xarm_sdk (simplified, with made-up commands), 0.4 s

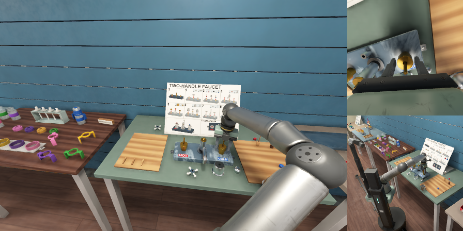R 287 -474 73, 0 0 -100, -84 -54 0, 51. Base. Camera 4 94 595, 68 -54 -49, -62 -79 0
arm.set_servo_cartesian([287.4, -474.1, 73.1, -179.7, 0.1, -57.7])
arm.set_gripper_position(396)
base.move(0.0, 0.0, 0.0)

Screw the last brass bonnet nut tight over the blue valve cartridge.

arm.set_servo_cartesian([287.0, -474.7, 72.4, -179.4, 0.2, -6.9])
